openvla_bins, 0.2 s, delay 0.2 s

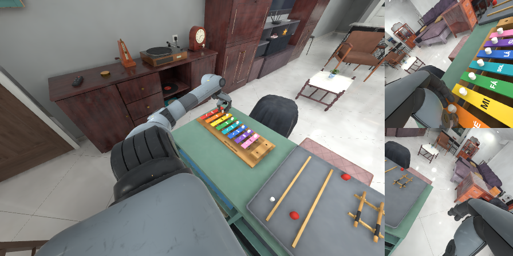R 488 426 -119, 0 70 72, 88 -34 33, 96, tips 17 -13 122, 29 106 123, 6 107 125, -18 107 121. L 197 -114 826, 0 70 71, -99 11 -11, 20, tips 16 -28 123, 25 -65 125, 6 -65 124, -13 -40 66. Base. Head 62 46. Camera 575, 0 -70 -72

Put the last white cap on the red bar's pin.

128 128 128 128 128 128 255 128 128 128 128 128 128 128 128 128 128 128 128 129 120 113 128 127 127 54 128 128 128 128 128 128 128 128 128 128 128 128 128 128 128 128 128
